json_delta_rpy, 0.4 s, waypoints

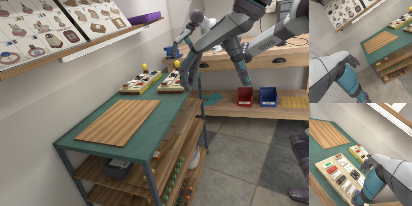R 772 -338 1053, -2 -1 -100, 99 16 -2, 91, tips 21 3 153, 33 114 154, 10 113 154. L 532 505 1182, 1 0 -100, -100 3 -1, 119, tips 22 14 152, 30 -130 154, 6 -130 154. Base. Camera 511 990 1385, 35 -83 -44, -94 -29 -20

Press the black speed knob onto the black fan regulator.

{"right": {"position": {"x": -10.9, "y": 1.5, "z": 25.6}, "rotation": {"roll": 0.6, "pitch": -0.7, "yaw": 0.1}, "index": {"index_x": 0.0, "index_y": -0.6, "index_z": 0.1}, "middle": {"middle_x": 0.0, "middle_y": 0.3, "middle_z": 0.0}}, "left": {"position": {"x": 0.9, "y": 0.0, "z": -0.6}, "rotation": {"roll": 0.1, "pitch": 0.1, "yaw": 0.0}}, "base": {"forward": 0.2, "left": -0.1, "turn_left": 0.0}}
